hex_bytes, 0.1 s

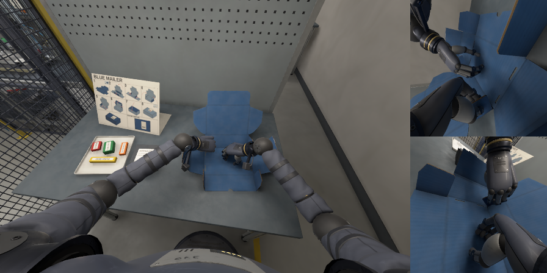R 132 664 380, -1 100 1, -83 -1 56, 34, tips 17 23 123, 21 72 125, 4 73 125, -13 75 122, -28 77 109. L 6 627 442, -5 79 61, -99 -11 6, 0, tips 12 -39 124, 20 -52 126, 3 -50 124, -13 -48 121, -28 -48 109. Base. Head 4 51. Camera 681, 0 77 63, 100 0 0

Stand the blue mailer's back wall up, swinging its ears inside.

80080080080080080098880080080080080080080080080080080080080080080082D7F582A80E840828FFF800800800800800800800800800800800800800800800800800800800800
